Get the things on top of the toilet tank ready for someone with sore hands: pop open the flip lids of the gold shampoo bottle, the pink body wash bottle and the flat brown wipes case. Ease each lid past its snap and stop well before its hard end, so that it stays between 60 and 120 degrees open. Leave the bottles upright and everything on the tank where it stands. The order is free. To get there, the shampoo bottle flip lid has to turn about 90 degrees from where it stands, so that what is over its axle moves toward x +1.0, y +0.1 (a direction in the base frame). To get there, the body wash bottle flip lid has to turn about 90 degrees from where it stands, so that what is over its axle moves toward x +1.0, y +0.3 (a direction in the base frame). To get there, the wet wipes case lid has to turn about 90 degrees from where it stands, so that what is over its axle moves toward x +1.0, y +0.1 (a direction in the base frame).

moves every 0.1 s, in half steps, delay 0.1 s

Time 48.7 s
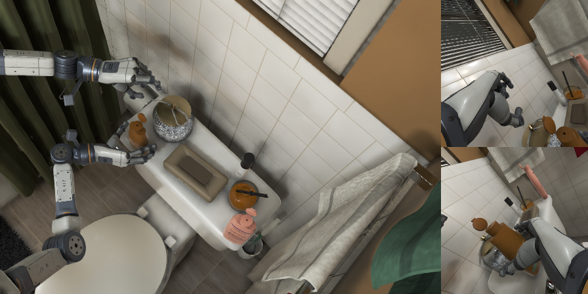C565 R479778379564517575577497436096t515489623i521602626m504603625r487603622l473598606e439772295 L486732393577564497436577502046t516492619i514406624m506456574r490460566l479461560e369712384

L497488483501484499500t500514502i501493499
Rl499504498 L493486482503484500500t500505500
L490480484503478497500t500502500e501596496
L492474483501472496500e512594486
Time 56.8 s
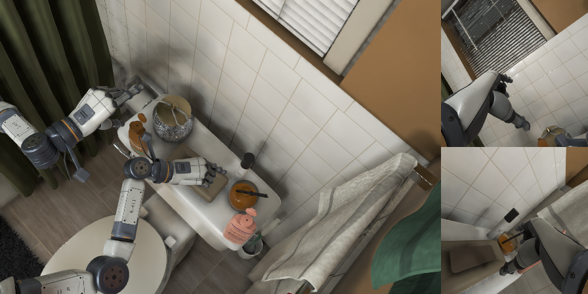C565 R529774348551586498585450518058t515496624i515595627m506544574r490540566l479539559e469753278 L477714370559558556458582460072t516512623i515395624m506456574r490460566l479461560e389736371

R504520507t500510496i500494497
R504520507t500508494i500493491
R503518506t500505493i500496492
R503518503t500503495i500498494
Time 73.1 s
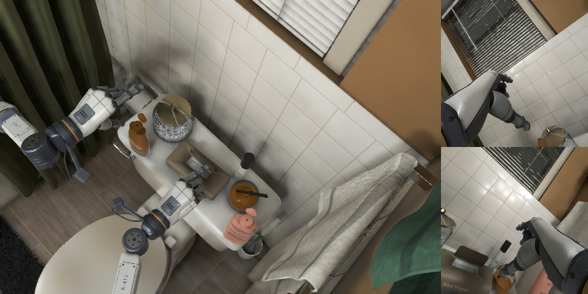C565 R520754338556559559541419542071t514488623i515604624m506544575r490540566l479539559e471743232 L477714370559558556458582460072t516512623i515395624m506456574r490460566l479461560e389736371

hold
hold
hold
hold
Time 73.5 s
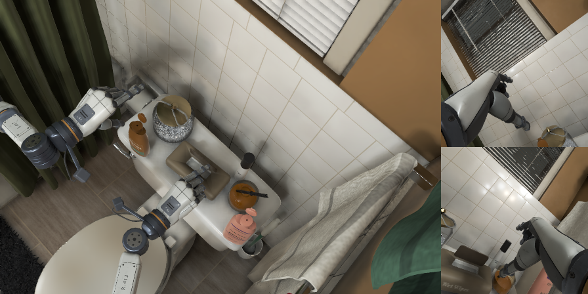C565 R520754338556559559541419542071t514488623i515604624m506544575r490540566l479539559e471743232 L477714370559558556458582460072t516512623i515395624m506456574r490460566l479461560e389736371

hold
hold
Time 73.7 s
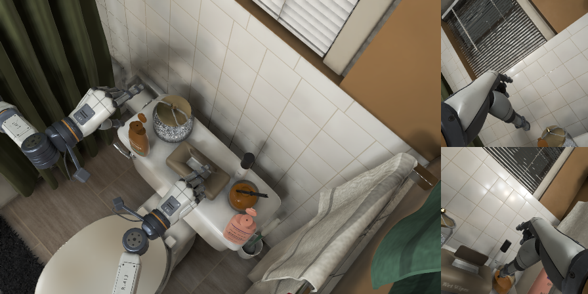C565 R520754338556559559541419542071t514488623i515604624m506544575r490540566l479539559e471743232 L477714370559558556458582460072t516512623i515395624m506456574r490460566l479461560e389736371

hold
hold
hold
hold
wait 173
done
